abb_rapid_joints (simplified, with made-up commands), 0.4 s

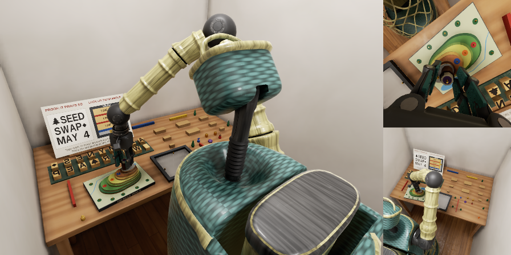R joints 146 3 44 115 -35 -46 115, 562 104 119, 0 0 -100, 78 63 0, 38. Torso joints 516. Base. Camera -219 348 740, 69 -54 -49, -59 -80 5
MoveAbsJ [145.8,2.6,44.4,115.1,-35.3,-46.3,115.1], v10, fine, tool0;
g_MoveTo 38.2;
Set_torso [516.1];
Set_base [0.0,0.0,0.0];

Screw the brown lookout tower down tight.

MoveAbsJ [142.6,5.6,47.9,115.0,-41.3,-49.4,99.4], v40, fine, tool0;
g_MoveTo 15.3;
Set_base [-0.1,0.0,0.0];
